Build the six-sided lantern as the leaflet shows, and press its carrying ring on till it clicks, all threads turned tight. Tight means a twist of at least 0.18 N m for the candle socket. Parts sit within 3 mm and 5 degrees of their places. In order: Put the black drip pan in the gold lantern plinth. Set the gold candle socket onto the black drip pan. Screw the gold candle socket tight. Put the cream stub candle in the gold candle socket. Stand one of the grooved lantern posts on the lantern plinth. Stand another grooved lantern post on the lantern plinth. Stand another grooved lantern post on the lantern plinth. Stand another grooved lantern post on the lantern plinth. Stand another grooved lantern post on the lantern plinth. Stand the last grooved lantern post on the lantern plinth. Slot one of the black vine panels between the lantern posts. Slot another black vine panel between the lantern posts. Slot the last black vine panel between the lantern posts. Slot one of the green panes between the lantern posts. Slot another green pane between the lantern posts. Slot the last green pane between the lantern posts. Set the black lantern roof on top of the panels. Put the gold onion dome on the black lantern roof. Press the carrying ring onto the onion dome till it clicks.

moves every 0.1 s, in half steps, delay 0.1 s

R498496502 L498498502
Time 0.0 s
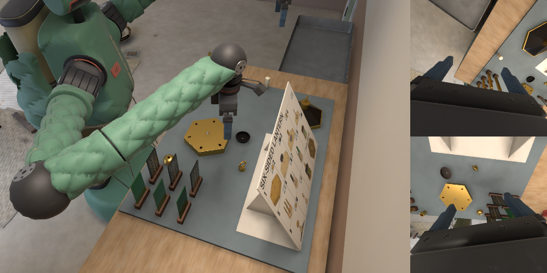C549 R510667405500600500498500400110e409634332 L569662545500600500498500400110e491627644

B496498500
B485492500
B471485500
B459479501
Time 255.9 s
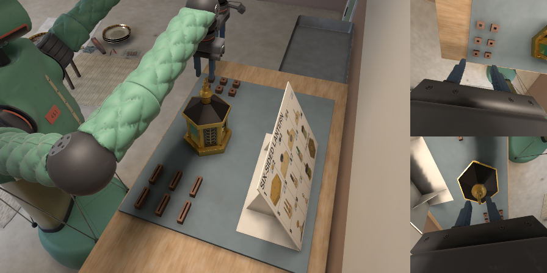C549 R494646441500600499407500536032e435609330 L507674525500600500459500409056e417627614

R464416450e471482475
R451440431e462494454
R442462419e457504438
R438480415e455516432
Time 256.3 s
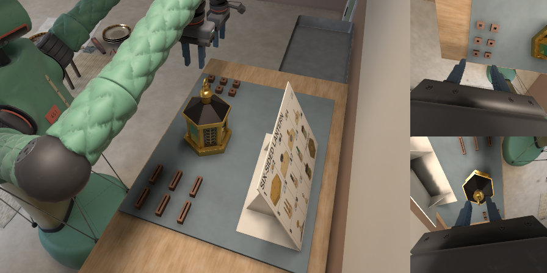C549 R484633428500600500407500536032e425606319 L507674525500600500459500409056e417627614

R438492417e455522432
R449524431e465532440
R461552446e477540449
R477558471e494538468
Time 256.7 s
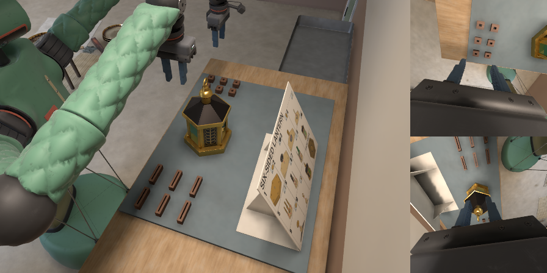C549 R473638413500600500407500536032e416611304 L507674525500600500459500409056e417627614

R491548490e505528486
R496526498
hold
hold
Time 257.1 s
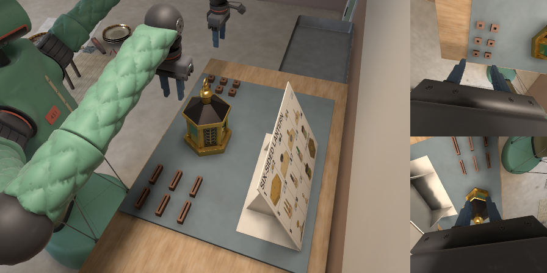C549 R473645411500600499407500536032e415615302 L508674525500600500459500409056e417627614

hold
R498498500
hold
R500498500
hold
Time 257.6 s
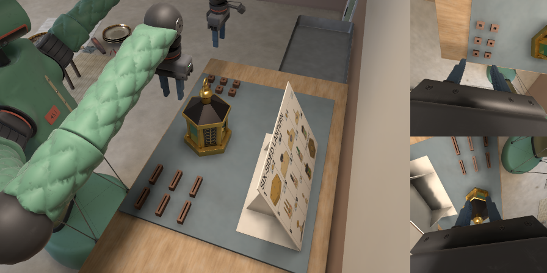C549 R473645411500600499407500536032e415615302 L507674525500600500459500409056e417627614

R498498500
hold
hold
hold
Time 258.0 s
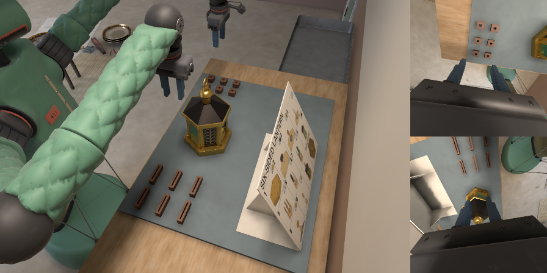C549 R473645411500600499407500536032e415615302 L507674525500600500459500409056e417627614

hold
hold
hold
hold
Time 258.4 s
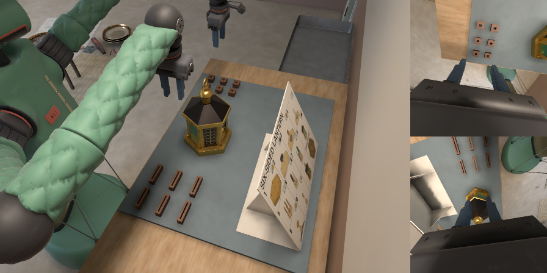C549 R473645411500600499407500536032e415615302 L507674525500600500459500409056e417627614

done
